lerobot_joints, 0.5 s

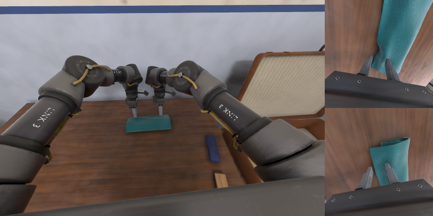R joints 93 -16 -145 40 -60 59 63, 584 -41 167, -31 0 -95, -95 0 31, 36. L joints 96 -4 -137 52 -64 48 57, 583 122 166, -31 0 -95, -95 1 31, 36. Torso joints 692. Base. Head -6 49. Camera 128 -7 725, 66 -7 -75, -10 -100 0
{"right_j1.pos": 93.4, "right_j2.pos": -16.4, "right_j3.pos": -145.1, "right_j4.pos": 39.7, "right_j5.pos": -59.7, "right_j6.pos": 59.0, "right_j7.pos": 62.7, "right_grip.pos": 33, "left_j1.pos": 95.7, "left_j2.pos": -4.0, "left_j3.pos": -137.2, "left_j4.pos": 51.8, "left_j5.pos": -63.9, "left_j6.pos": 47.9, "left_j7.pos": 56.7, "left_grip.pos": 33, "t1.pos": 692.0, "forward.pos": 0.0, "left.pos": 0.0, "turn_left.pos": 0.0, "pan.pos": -5.7, "tilt.pos": 48.8}

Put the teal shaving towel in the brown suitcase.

{"right_j1.pos": 96.0, "right_j2.pos": -11.8, "right_j3.pos": -137.2, "right_j4.pos": 46.2, "right_j5.pos": -62.4, "right_j6.pos": 52.1, "right_j7.pos": 62.7, "right_grip.pos": 35, "left_j1.pos": 97.4, "left_j2.pos": -4.0, "left_j3.pos": -136.2, "left_j4.pos": 53.5, "left_j5.pos": -65.0, "left_j6.pos": 47.9, "left_j7.pos": 56.9, "left_grip.pos": 44, "t1.pos": 692.0, "forward.pos": 0.0, "left.pos": 0.0, "turn_left.pos": 0.0, "pan.pos": -5.7, "tilt.pos": 48.8}
